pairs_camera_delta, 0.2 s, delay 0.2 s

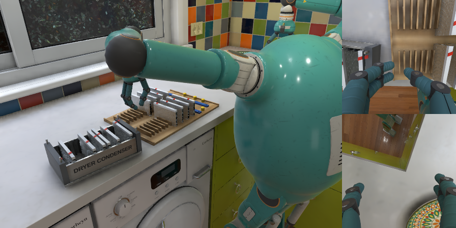R 527 -299 1289, 2 89 45, -90 -18 40, 126, tips 0 -75 146, 12 74 147, -12 74 147. L -122 -38 974, 2 90 44, 73 -32 61, 17, tips 0 18 146, 12 -17 147, -12 -17 146. Base. Camera 525, -3 -89 -45

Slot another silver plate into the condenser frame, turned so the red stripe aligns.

R: position x=+0 y=+0 z=+0 rotation rx=-0.1 ry=-0.1 rz=+0.0 | L: position x=+61 y=-31 z=+58 rotation rx=+0.1 ry=-2.8 rz=-1.4 grip=+1 thumb thumb_x=+0 thumb_y=-1 thumb_z=+0 index index_x=+0 index_y=+0 index_z=+0 middle middle_x=+0 middle_y=+0 middle_z=+0
